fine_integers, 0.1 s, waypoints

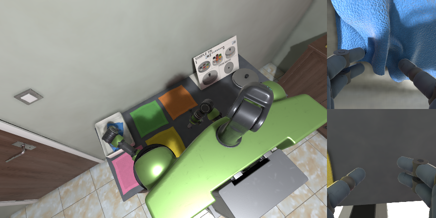R 288 -123 882, 0 0 -100, 0 -100 0, 43, tips 0 -30 145, 12 29 146, -12 29 146. L 534 405 833, 0 0 -100, 100 0 0, 45, tips 0 32 146, 12 -30 147, -12 -30 147. Base. Camera -17 188 1980, 44 -15 -89, -50 -86 -10
28786,-12320,88200,31389,64,14,4250,0,-3050,14531,1151,2878,14637,-1151,2943,14614,53438,40458,83288,-22244,-22183,-15,4463,0,3156,14575,1151,-3028,14668,-1151,-3005,14668,0,0,0

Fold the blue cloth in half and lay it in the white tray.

28764,-12375,88198,31470,66,130,4236,0,-3113,14525,1151,2863,14621,-1151,2945,14609,53389,40428,82303,-22130,-22311,-32,4372,0,3149,14580,1151,-2992,14662,-1152,-2966,14641,-26,33,-1
